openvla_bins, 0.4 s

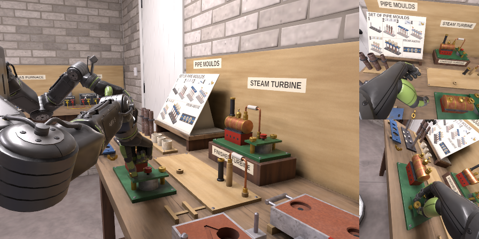R -133 150 744, 1 98 18, 26 -17 95, 0, tips 3 36 125, 25 57 126, 7 44 68, -10 41 61, -22 41 55. L -221 -44 1013, 46 83 -31, -71 13 -69, 62, tips 15 -8 124, 21 -85 125, 4 -86 126, -13 -86 122, -28 -88 109. Camera 1196, -1 -98 -18

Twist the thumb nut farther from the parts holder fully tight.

128 128 128 128 128 128 0 131 130 125 126 128 127 128 128 128 128 128 128 128 128 128 128 128 128 128 128 128 165 128 128 128 128 128 128 128 128 128 128 128 128 128 128 128
